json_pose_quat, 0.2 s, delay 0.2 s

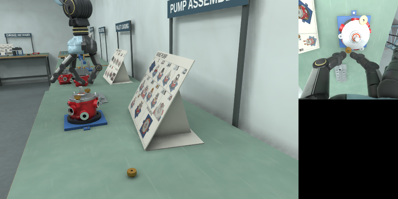R 582 -130 165, 1 0 -100, -99 15 -1, 9, tips 0 -18 175, 30 126 156, 0 15 178, -30 126 155. Base. Camera 438 -1064 338, 40 87 -28, 90 -42 -2
{"arm": {"position": [0.582, -0.130, 0.165], "rotation": [0.003, -0.652, 0.759, -0.004], "gripper": 0.009, "thumb": [0.000, -0.018, 0.175], "index": [0.030, 0.126, 0.156], "middle": [0.000, 0.015, 0.178], "ring": [-0.030, 0.126, 0.155]}, "base": [0.000, 0.000, 0.000]}

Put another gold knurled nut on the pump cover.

{"arm": {"position": [0.604, -0.201, 0.171], "rotation": [0.003, -0.735, 0.679, -0.004], "gripper": 0.034, "thumb": [0.000, -0.029, 0.176], "index": [0.030, 0.125, 0.157], "middle": [0.000, 0.027, 0.178], "ring": [-0.030, 0.125, 0.157]}}
